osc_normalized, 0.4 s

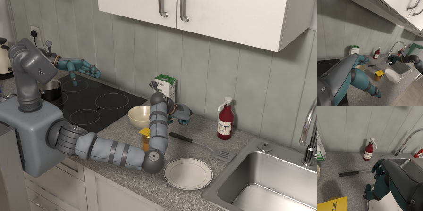R 532 -294 178, 26 26 -93, 83 -55 7, 25, tips 16 20 106, 16 75 107, 6 44 74, -10 40 66, -21 39 59. L 395 76 326, -10 -83 -54, -97 19 -11, 96, tips 15 12 123, 21 -106 124, 4 -106 125, -13 -107 122, -28 -104 102. Camera -633 -1029 1042, 71 50 -50, 58 -81 1

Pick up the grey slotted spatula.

[0.225, 0.079, -0.129, -0.203, 0.115, 0.356, 0.48, 0.000, 0.000, 0.000, 0.000, 0.000, 0.000, 0.000, 0.000, 0.000, 0.000, 0.000, 0.000, 0.000, 0.000, 0.000, 0.000, 0.000, 0.000, 0.000, 0.000, 0.000, -1.00, 0.000, 0.000, 0.000, 0.000, 0.000, 0.000, 0.000, 0.000, 0.000, 0.000, 0.000, 0.000, 0.000, 0.000, 0.000]
